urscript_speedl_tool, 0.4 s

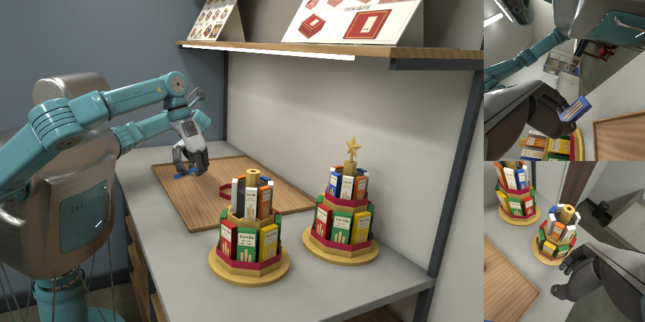R -115 323 917, -3 90 43, 52 38 -77, 33, tips 15 23 125, 21 71 125, 5 70 125. L -169 410 1090, 25 82 -51, 54 32 78, 23, tips 15 -29 124, 21 -67 125, 5 -67 125. Base. Camera 568, 1 32 95, 100 -3 0

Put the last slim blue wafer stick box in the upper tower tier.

speedl(in_tool([-0.045, -0.044, 0.028, 0.33, -0.20, 0.22]), a=5) # right
rq_move(167) # right
set_thumb([0.000, 0.000, 0.000]) # right
set_index([0.000, 0.000, 0.000]) # right
set_middle([0.000, 0.000, 0.000]) # right
speedl(in_tool([-0.026, -0.101, 0.032, 0.05, -0.10, 0.72]), a=5) # left
rq_move(233) # left
set_thumb([0.000, 0.000, 0.000]) # left
set_index([0.000, 0.000, 0.000]) # left
set_middle([0.000, 0.000, 0.000]) # left
set_base([0.000, 0.000, 0.000])
